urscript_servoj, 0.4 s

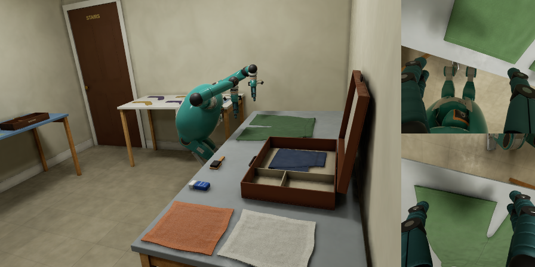R joints -54 89 110 127 -63 103 123, 290 -416 945, 0 0 -100, 0 100 0, 126, tips 0 -75 146, 12 74 147, -12 74 147. L joints 144 36 -74 89 -66 98 -3, 435 -61 977, 0 0 -100, 0 -100 0, 126, tips 0 75 145, 12 -74 147, -12 -74 147. Torso joints 312. Base. Camera 366 -2490 1506, -16 94 -31, 99 13 -10
servoj([-0.9450, 1.5501, 1.9214, 2.2096, -1.0970, 1.7971, 2.1523]) # right
rq_move(0) # right
set_thumb([0.000, -0.075, 0.146]) # right
set_index([0.012, 0.074, 0.147]) # right
set_middle([-0.012, 0.074, 0.147]) # right
servoj([2.5170, 0.6320, -1.2867, 1.5516, -1.1478, 1.7126, -0.0487]) # left
rq_move(0) # left
set_thumb([0.000, 0.075, 0.145]) # left
set_index([0.012, -0.074, 0.147]) # left
set_middle([-0.012, -0.074, 0.147]) # left
set_torso([0.312])
set_base([0.000, 0.000, 0.0000])

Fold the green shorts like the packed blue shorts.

servoj([-0.9452, 1.5493, 1.9197, 2.2084, -1.0976, 1.7959, 2.1498]) # right
servoj([2.5172, 0.6298, -1.2874, 1.5488, -1.1480, 1.7134, -0.0494]) # left
set_base([-0.001, -0.049, 0.0942])
